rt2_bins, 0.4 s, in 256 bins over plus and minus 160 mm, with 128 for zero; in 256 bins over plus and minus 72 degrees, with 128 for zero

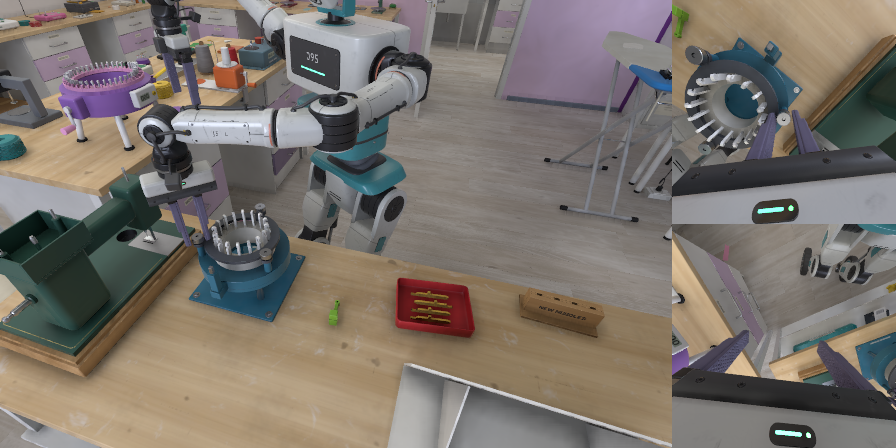R 375 -332 303, 0 0 -100, 0 100 0, 128. L 585 124 161, 0 0 -100, 98 -21 0, 30. Base. Camera 744 759 685, -52 -57 -64, -75 66 2

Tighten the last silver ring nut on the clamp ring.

0 128 128 128 128 128 128 0 128 129 128 128 128 209 195 128 128 128
